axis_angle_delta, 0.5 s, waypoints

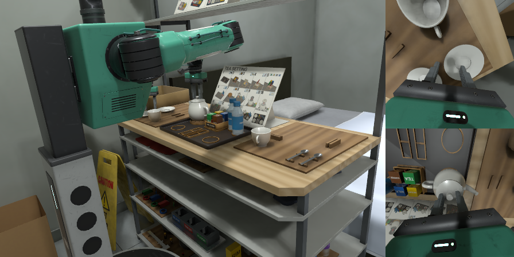R 586 163 145, 2 1 -100, -20 98 0, 30. L 489 497 61, -1 0 -100, -67 74 0, 52. Base. Camera -306 -942 427, 58 76 -30, 78 -63 -8

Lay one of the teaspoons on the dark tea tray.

right position: -1.0 -4.5 2.4; rotation: -0.05 0.15 -0.99 2.1; gripper: 2.7
left position: 0.0 0.0 0.0
base: 0.0 0.0 0.0
